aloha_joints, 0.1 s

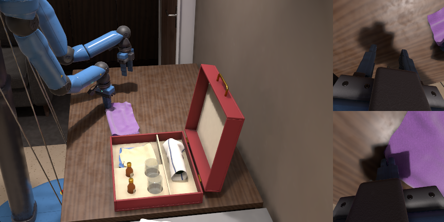R joints -55 18 67 -2 -78 7, 368 176 15, 9 7 -99, 75 -67 2, 3. L joints 16 10 99 1 -106 -54, 487 332 129, 5 0 -100, -61 -79 -3, 49. Torso joints 771. Base. Camera 346 -1741 1172, 15 83 -53, 99 -16 1
[0.287, 0.177, 1.724, 0.017, -1.852, -0.939, 0.52, -0.954, 0.317, 1.165, -0.038, -1.369, 0.115, 0.03, 0.771, 0.000, 0.000, 0.000]

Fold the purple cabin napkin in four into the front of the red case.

[0.259, 0.166, 1.730, 0.016, -1.846, -0.912, 0.52, -0.955, 0.213, 1.298, -0.046, -1.259, 0.121, 0.06, 0.771, 0.000, 0.000, 0.000]
